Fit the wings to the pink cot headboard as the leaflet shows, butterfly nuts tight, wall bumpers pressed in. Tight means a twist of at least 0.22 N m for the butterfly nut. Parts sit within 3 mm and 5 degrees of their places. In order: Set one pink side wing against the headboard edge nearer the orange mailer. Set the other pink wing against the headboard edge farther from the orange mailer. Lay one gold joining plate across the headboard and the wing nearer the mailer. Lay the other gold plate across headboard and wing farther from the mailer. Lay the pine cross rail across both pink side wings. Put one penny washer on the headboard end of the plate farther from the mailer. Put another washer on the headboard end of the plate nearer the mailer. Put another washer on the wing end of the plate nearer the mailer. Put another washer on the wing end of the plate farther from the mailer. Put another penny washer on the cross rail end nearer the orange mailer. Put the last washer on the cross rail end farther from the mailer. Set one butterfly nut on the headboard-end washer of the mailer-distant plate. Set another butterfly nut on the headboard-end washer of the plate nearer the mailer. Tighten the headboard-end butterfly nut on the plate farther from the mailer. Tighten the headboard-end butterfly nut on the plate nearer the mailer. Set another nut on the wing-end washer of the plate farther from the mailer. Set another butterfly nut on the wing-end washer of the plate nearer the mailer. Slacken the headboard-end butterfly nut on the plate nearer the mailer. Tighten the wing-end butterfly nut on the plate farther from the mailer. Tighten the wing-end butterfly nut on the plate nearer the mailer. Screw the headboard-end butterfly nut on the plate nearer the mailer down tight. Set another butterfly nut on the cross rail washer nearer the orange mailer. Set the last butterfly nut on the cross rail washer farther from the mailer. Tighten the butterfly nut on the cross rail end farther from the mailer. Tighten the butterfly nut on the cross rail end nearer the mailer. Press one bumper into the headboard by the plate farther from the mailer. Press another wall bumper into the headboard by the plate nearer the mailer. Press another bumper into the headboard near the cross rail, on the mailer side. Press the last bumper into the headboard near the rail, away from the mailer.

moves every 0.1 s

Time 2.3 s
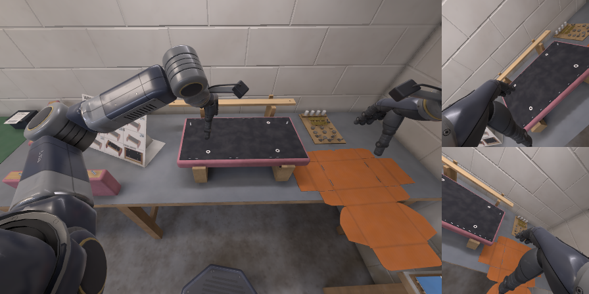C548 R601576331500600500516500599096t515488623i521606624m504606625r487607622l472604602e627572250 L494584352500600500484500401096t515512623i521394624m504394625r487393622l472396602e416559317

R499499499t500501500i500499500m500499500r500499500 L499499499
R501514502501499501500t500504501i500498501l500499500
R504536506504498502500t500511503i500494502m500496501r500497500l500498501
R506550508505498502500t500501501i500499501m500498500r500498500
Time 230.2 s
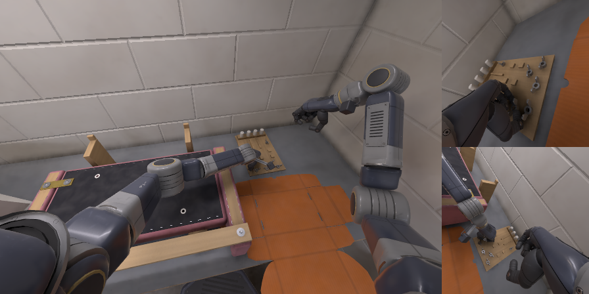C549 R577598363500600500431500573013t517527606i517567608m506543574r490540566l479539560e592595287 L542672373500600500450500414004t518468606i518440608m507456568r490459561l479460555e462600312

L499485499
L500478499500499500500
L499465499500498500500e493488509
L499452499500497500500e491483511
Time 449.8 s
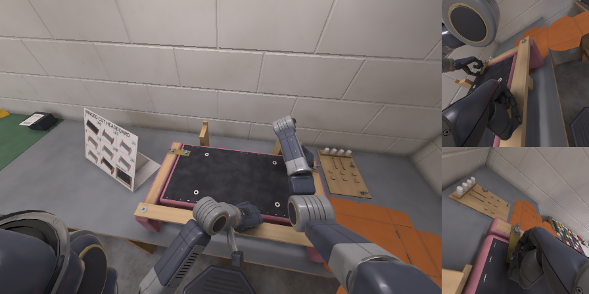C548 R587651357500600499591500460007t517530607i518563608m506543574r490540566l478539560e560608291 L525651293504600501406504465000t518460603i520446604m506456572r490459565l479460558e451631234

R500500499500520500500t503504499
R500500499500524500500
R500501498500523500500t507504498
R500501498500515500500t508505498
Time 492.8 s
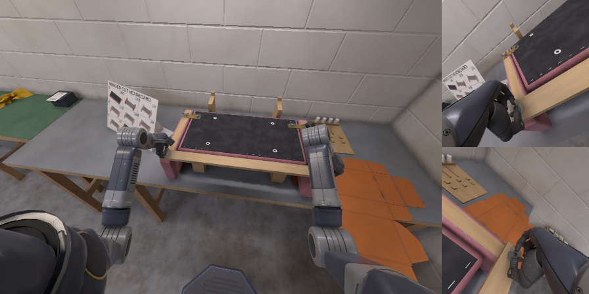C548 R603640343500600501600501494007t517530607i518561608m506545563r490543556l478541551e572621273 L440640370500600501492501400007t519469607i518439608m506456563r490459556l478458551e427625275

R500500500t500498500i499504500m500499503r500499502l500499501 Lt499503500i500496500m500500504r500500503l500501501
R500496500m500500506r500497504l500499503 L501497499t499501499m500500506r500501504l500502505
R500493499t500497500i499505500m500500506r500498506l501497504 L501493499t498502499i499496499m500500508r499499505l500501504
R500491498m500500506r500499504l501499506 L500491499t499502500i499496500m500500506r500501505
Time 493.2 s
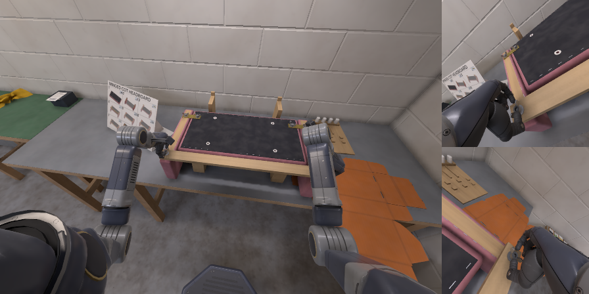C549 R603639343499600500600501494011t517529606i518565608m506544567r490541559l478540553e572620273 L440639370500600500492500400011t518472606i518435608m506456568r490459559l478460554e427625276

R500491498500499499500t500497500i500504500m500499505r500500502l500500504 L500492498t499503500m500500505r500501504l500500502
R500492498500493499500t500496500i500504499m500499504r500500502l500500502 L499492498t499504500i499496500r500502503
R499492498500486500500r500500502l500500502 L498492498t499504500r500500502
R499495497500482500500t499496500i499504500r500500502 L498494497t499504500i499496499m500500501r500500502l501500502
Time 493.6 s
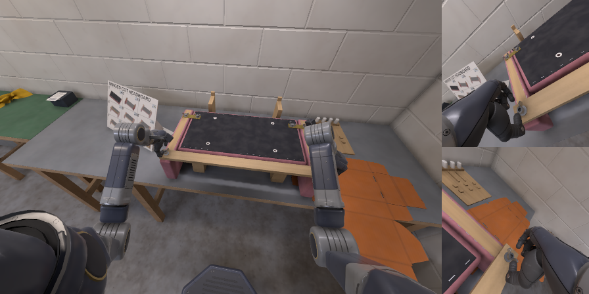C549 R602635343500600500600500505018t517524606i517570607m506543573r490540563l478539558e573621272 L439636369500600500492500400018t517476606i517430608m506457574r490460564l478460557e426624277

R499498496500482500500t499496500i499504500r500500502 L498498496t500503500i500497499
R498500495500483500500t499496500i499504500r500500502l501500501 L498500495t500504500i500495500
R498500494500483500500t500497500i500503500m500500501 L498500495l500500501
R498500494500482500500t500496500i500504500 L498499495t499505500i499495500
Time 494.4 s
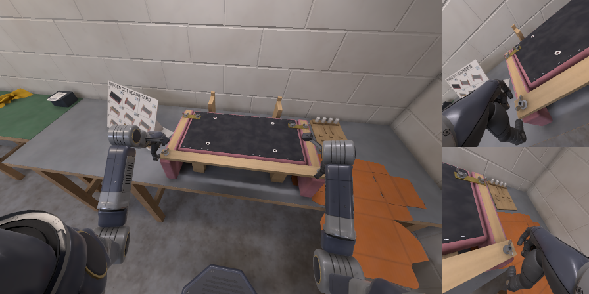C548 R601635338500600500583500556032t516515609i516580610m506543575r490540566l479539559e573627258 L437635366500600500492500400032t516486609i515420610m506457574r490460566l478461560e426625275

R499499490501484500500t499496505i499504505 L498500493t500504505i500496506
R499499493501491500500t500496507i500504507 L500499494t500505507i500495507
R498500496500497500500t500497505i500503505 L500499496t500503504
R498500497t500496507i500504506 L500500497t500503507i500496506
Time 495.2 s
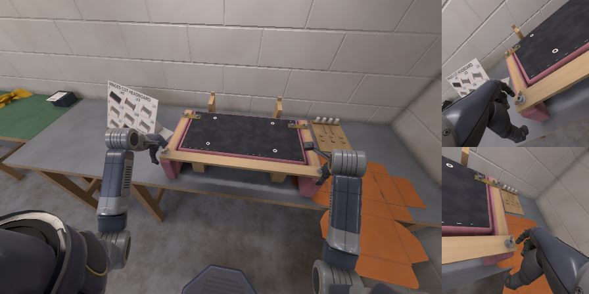C548 R599635335500600500573499569048t515504623i515591624m506543575r490540566l479539559e571629253 L437635363500600500492500400049t515496623i515409624m506457574r490460566l478461560e427626272

hold
R500499499
Rt499499500
R499499498 L501499499
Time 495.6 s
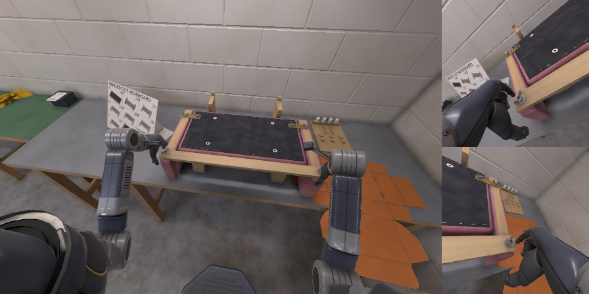C548 R599635335500600500573499569048t516504624i515590625m506543575r490540566l479539559e571629253 L437635363500600500492500400049t515496624i515409625m506457574r490460566l478461560e427626272

R495500492500498500500 L507500499500499500500
R491502487500496500500 L513501498500498500500
R489501490500495500500 L515501494500498500500
R487500496500495500500 L515500490500498500500
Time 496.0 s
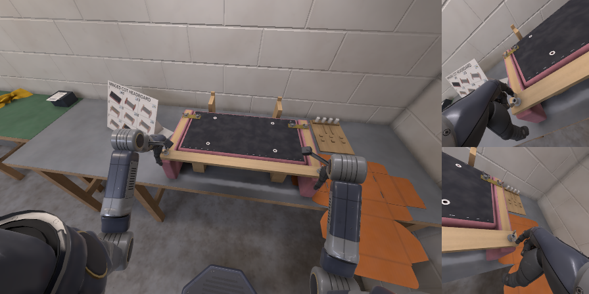C548 R597635331501600500570499571048t515503624i515590625m506543575r490540566l479539559e569631250 L441636362500600500493500400049t515497624i515409625m506457574r490460566l478461560e429627272

R487500503500495500500 L511499487500498500500
R489500508500494501500 L507500485500498500500i501503501
R493500512500494501500 L500500485499498500500
R497500515500494500500i502498501 L494500486499498500500i501506501
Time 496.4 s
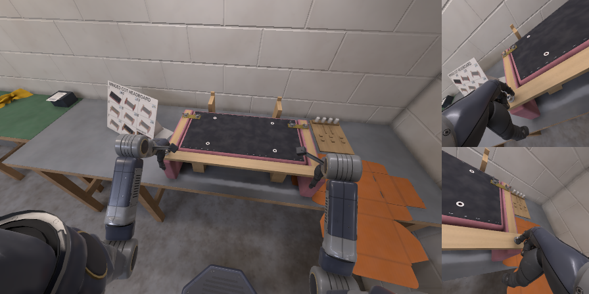C548 R592635334500600500564500577048t515503624i513589625m506543575r490540566l479539559e569630251 L444636356500600500497500400051t515496624i515405625m506457574r490460566l478461560e432629268

R502500515500494500500 L488500490500498499500i501507501
R508500512500495500500i502502500 L485500495500498500500i500507501
R514499506500495500500i501504500 L484500501500497500500
R517499500500495500500i501505499 L485500507500497500500i499503500
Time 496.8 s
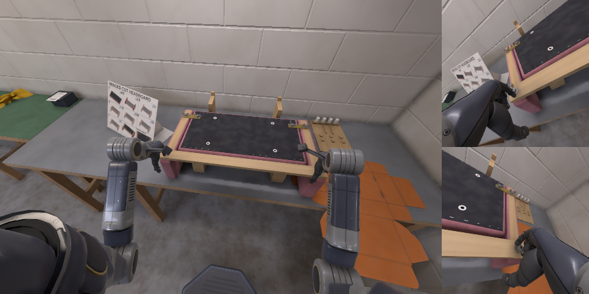C548 R595635339500600500557500582046t515503624i516586626m506543575r490540566l479539559e572629254 L439636354501600500500500400047t515497624i517413626m506457574r490460566l478461560e433630266

R517499494501495500500i500507499e507499495 L489499511i498500499
R515499489501495500500i499506499 L494499514500498500500i498498499
R512500484500496500500i498505499 L501499514500497500500i498495499
R508500482500496500500 L508500512500497500500i499493499
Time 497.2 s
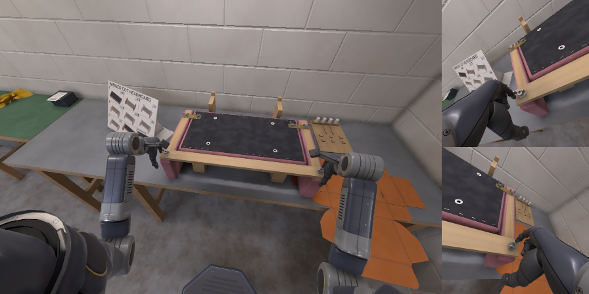C548 R601635336500600500550500586050t515503624i517594625m506543575r490540566l479539559e573629251 L436636360501600499504499400046t515497624i515416625m506457574r490460566l478461560e430628270

R501500482500496500500i497500500 L514500508i500493499
R495500484500496500500i497497501 L517499503501498500500i500493500e499498505
R490500488499495500500i498494501 L518499498501498500500i501495500
R488500493499495500500i499491501 L517499492500498500500
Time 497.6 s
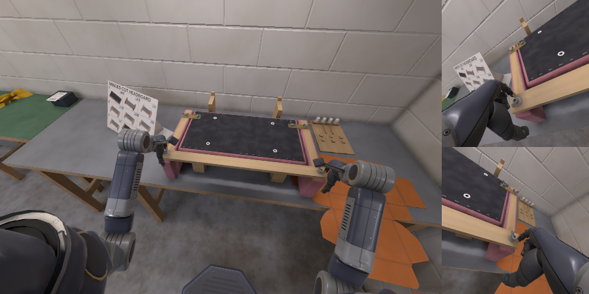C549 R599635330500600500544500590052t515503624i513598624m506543575r490540566l479539559e570631247 L442636362500600500508500400050t515497624i513407625m506457574r490460566l478461560e430627272

R486501501500495500500i501490501 L514499487
R486500507500494500500i502491501 L509500485500499500500i502502501
R489500511500494500500i503493501 L501500484500498500500i502504501
R493500514500494500500 L494500485500498500500i502506501
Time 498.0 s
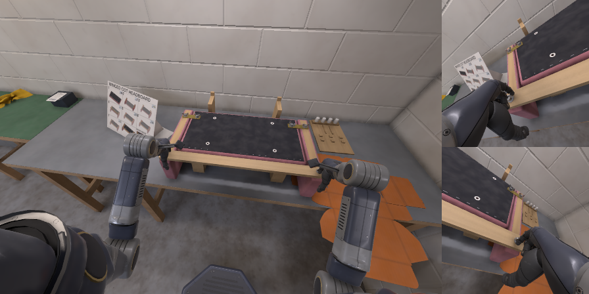C548 R595635332501600500538500593046t515503624i513586625m506543575r490540566l479539559e570631248 L446636357500600500510500401052t515497624i515404625m506457574r490460566l478461560e433629269

R499500515500494501500i503500501 L488500490500498500500i501507501
R506500513500494501500i502503501 L485500494500498500500i500508501
R513500508500495500500i502505500 L484500499499498500500i499507501
R517499502500495500500i501506500 L484500505499497500500i498505500
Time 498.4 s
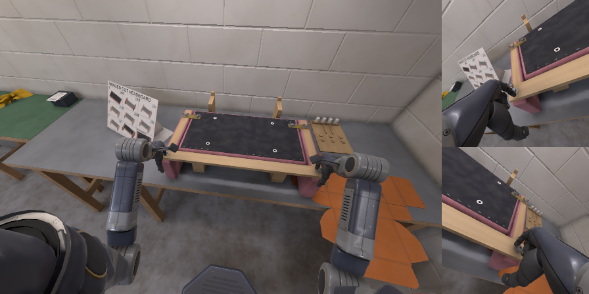C548 R596636337500600500530500595045t515503624i516583626m506543575r490540566l479539559e574629252 L442636354501600500512500401048t515497624i517411626m506457574r490460566l478461560e434630266

R517499496500495500500i500508499 L487500510500497500500
R517499491501496499500 L492500513501497500500i497498499
R514500486501496499500i498505499 L500500514i498495500
R510500483500496500500i498502499 L506499513500498501500i498494500
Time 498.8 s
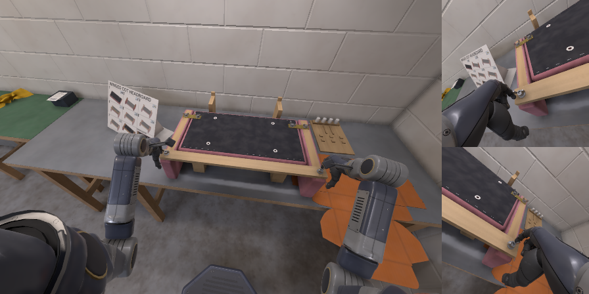C548 R603636336501600501522499597049t515503624i518592626m506543575r490540566l479539559e576629251 L437637359501600500516500401045t515497624i515416626m506457574r490460566l478461560e432628270

R503500483499496500500 L512499509500497500500i500493500
R497500484500495500500i497496500 L516499505500498500500i500494499
R491500488500495500500i497493501 L518499500500499500500i501494499
R487500493500495500500i498491501 L518499494500498500500
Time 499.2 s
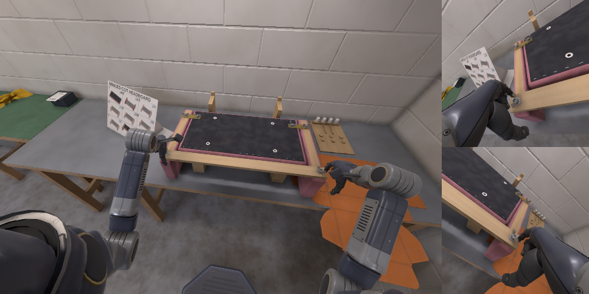C549 R603636329501600501515499599052t515503624i514597624m506543575r490540566l479539559e574630247 L443636362500600500520500402050t515497624i513408625m506457574r490460566l478461560e432627273

R484500499499495501500i500490502 L514500489500498500500i502499500
R484500505499495501500i502491502 L509500485500499500500i503502501
R487500510500494500500i503493501 L503500484500499500500i503504501
R491500513500494500500i503497501 L496500485500498500500i502507501
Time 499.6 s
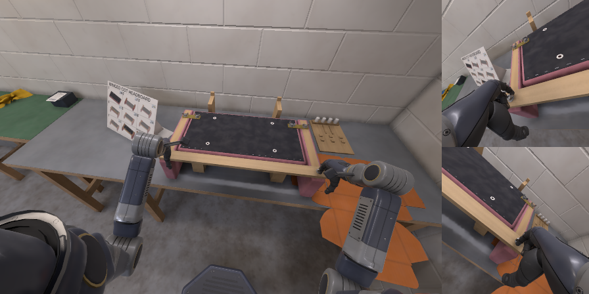C548 R598636331500600500508500600046t515503624i513585626m506543575r490540566l479539559e573630248 L447636358500600500523500403052t515497624i516403625m506457574r490460566l478461560e434629270

R499500514500494500500i503502500 L490500488500498500500i501508501
R505500514500494500500i503505500 L486500492500498500500i500509501
R512500510500495500500i502507499 L484500498500497500500i499507501
R516500504500495500500i501508499 L484500504500497500500
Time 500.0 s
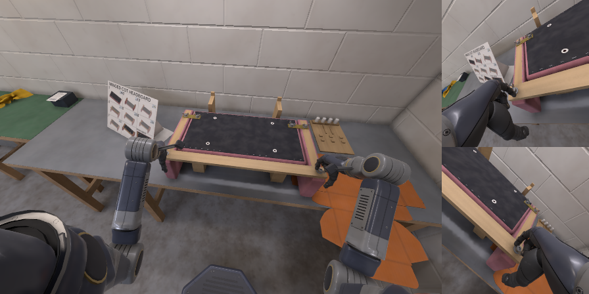C548 R600636337500600500499500600045t515503624i517584626m506543575r490540566l479539559e578627253 L442637355500600500526500403047t515497624i518413626m506457574r490460566l478461560e436630267

R518499498500495500500i499508499 L486500509500497500500i498501500e490496508
R518499493500496500500i499507499 L490500512500497500500i497498499
R515499489501496500500 L497499514i497496499
R510500485500496500500i498500500 L504499515500498500500i498494499
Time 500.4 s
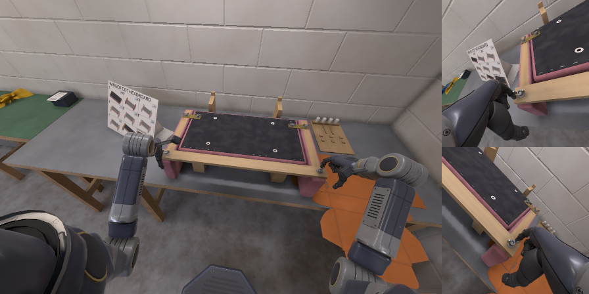C548 R607636335500600500491500600051t515503624i518595625m506543575r490540566l479539559e581626253 L439637359500600500529500404045t515497624i515416626m506457574r490460566l478461560e432628271

R504500484500496500500i497497501 L510499512500497500500i499492499
R498500484500495500500i497494501 L515499507i500492500
R492500487500495500500i497491501 L518499501501499500500
R488500491499495500500i499489501 L518499495501498500500i501497500
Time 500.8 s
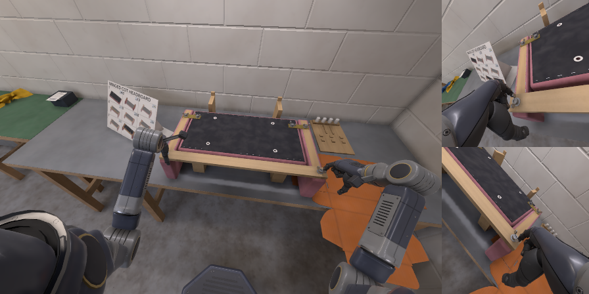C549 R607636330500600501484499599052t515503624i513597624m506543575r490540566l479539559e580627250 L444637363500600500533500406050t515497624i513407625m506457574r490460566l478461560e432627274

R484500497499495500500i501489502 L515500490500498500500i502500500
R482501502500494500500i503491502 L510500486500498500500
R486501508500494500500i503494501 L503500485i503504501
R490501512499494501500i504498500 L497500485500498500500i502507501
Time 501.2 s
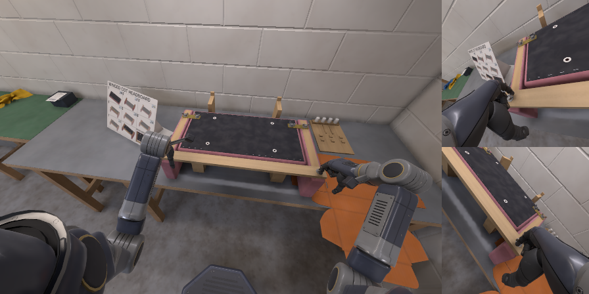C548 R602636331501600501477499597045t515503624i513584626m506543575r490540566l479539559e579627251 L448637358500600501536500407052t515497624i515403624m506457574r490460566l478461560e435629272

R497500514499494500500i503502500 L491500487i501508501
R503500514500494500500i502506500 L487500491499498500500i500509501
R510500511500495500500i501508500e515491508 L484500497499497500500i499507501
R516499507500495500500i499510499 L483500502500497500500i498504500
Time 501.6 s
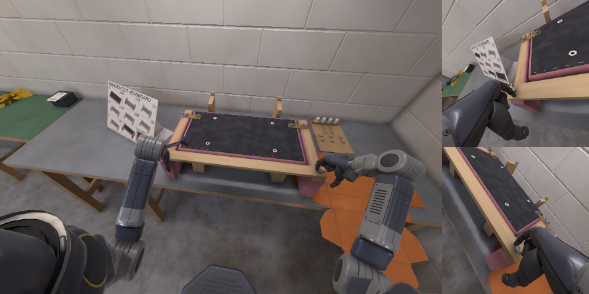C548 R603636337500600500468500595046t515503624i518584626m506543575r490540566l479539559e584624255 L444637355500600500538500408047t515497624i517413626m506457574r490460566l478461560e436630269

R519499501501495500500i499508499 L485500508500497500500
R519499496501496500500i498506499 L489500512i498498499
R516500491500496499500 L496499514500498500500i498495500
R511500487500496499500i497499500 L503499514501497500500i499493500
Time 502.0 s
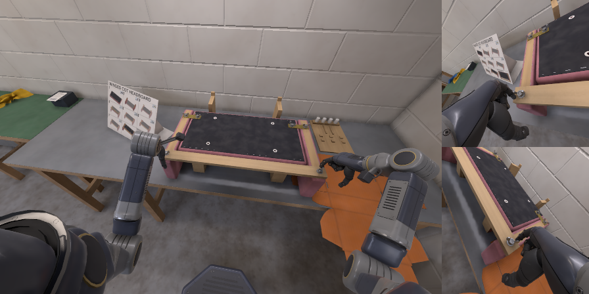C548 R610636336500600500461500592051t515503624i517596625m506543575r490540566l479539559e589622256 L440637360500600499542499409045t515497624i515416626m506457574r490460566l478461560e434628272

R504500485500496500500i497496500 L509500511i499492500
R499500485500496500500i497493501 L513500508500498500500i500494499
R498500489i499491501 L510499504i501495499
Ri501490501
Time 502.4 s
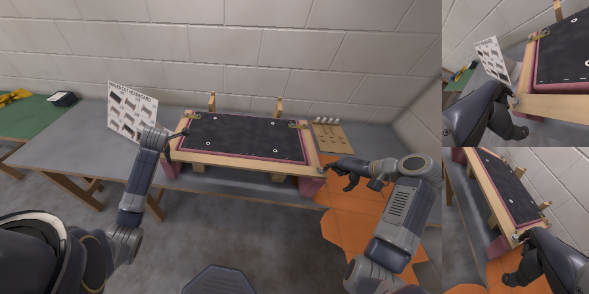C549 R611636332501600501456500590052t515503624i513597624m506543575r490540566l479539559e589622254 L443637363500600500545500411049t515497624i513409625m506457574r490460566l478461560e434627276

Ri502490501
Ri502491501 Li503501500
Ri503492501 Li503502501
Ri503494501 Li503503501
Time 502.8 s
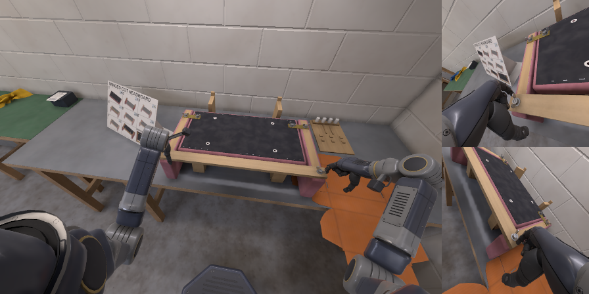C549 R611636331501600501456500590048t515503624i513589625m506543575r490540566l479539559e589623254 L444637364500600500545500411050t515497624i514406624m506457574r490460566l478461560e434627277

Ri503496501
Li502504501
Ri502498501 Li502504501
Li502505501
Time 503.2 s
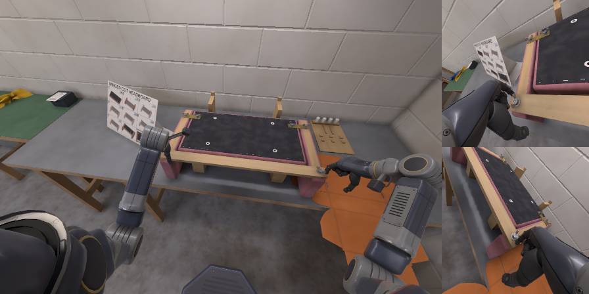C549 R611636331500600501456500590047t515503624i515588626m506543575r490540566l479539559e589623254 L444637364500600500545500411050t515497624i515407625m506457574r490460566l478461560e433627277

Ri502499501
Li502505501
Ri501499499 Li501503500
R498493498t500503497i500499496 L502492498t500498497i500501500
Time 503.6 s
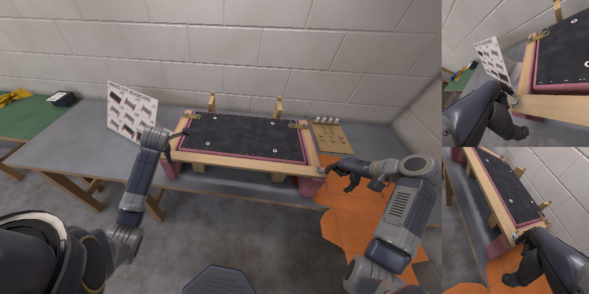C549 R611636331501600501456500590047t515503624i515588626m506543575r490540566l479539559e589623254 L444637364500600500545500411050t515497624i515408625m506457574r490460566l478461560e433627277

R498483498499499500500t501505499i500499500m500500499 L502483498t500495500i500504500e493494511
R498484499500497500500t500510498i500495501m500500497r500500498l500500498 L501484499500500500500t500491501i500510501m500500498r500499498l501499498
R498493501500494500500t500513498i500490502r500500497l500500497 L499493500500498500500t500490502i501513501m500500497r500500497l501500497
R497498503500490500500t500512497i500488500m500500497 L498499501500496500500t501490499i501511500m500500497r500500497l501500497
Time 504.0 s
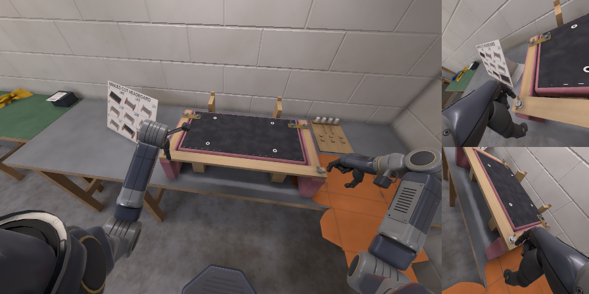C548 R611631332501600500452500588035t515513622i515583626m506543572r490540564l479539558e591620256 L444632364500600500546500411037t515489624i515417626m506456573r490460564l479461558e432625281

R497500504500488500500t500494497i500504494m500500502r500500502l500500502 L497501501500494500500t500505496i500497494m500500502r500500502l500500502
R496502504500486500500t500492495i500507492 L497502501500493500500t500506492i500500484
R495503505500485500500t500493494i500506490 L497502501500493500500t499505492i499496490
R495503506500484500500t500501491i500499491 L497503501500492500500t499499491i499500492
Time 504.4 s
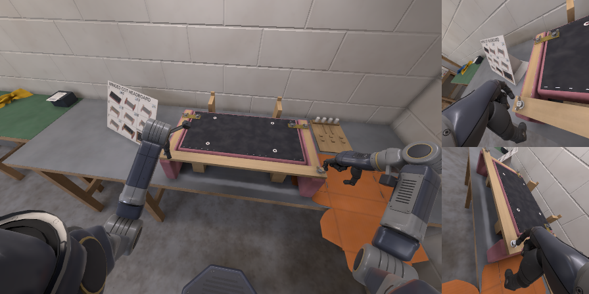C548 R609632334501600500435500576038t515510617i515584618m506543574r490540566l479539560e594617259 L443633365500600500555500416037t515490617i516420614m506457574r490460566l479461560e432624282

R495504506500482500500t500504491i500495490 L497504501500491500500t500496491i500503494
R494504507500481500500t501506492 L497504502501491500500t501494492i501504494
R494503507500481500500t501506496i501496496 L497503502500490500500t501494494i501504496
R494503507500480500500t501505498i501496499 L497503502500490500500i501504499
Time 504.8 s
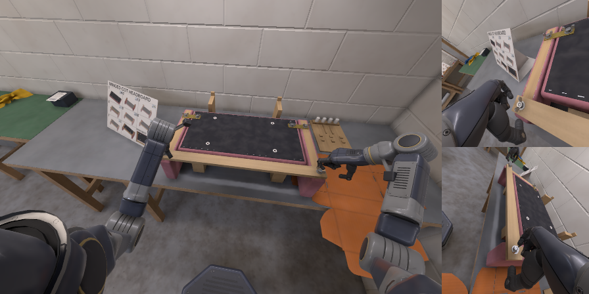C548 R607634337500600500416500554029t516516607i516578608m506543574r490540566l479539560e597612265 L442634366500600500567500425030t516484608i516423608m506457574r490460566l479461560e433624284

R494503508500479500500t500505499i500496499 L497504502500490500500t500496499i500505500
R493502508500478500500t500504500i500495500 L496504502500489500500t501495500i501505500
R493501508500477500500t500503500i500495500 L496502502500489500500i501505500
R492500508500476500500i501495500 L496500502500489500500i501505500
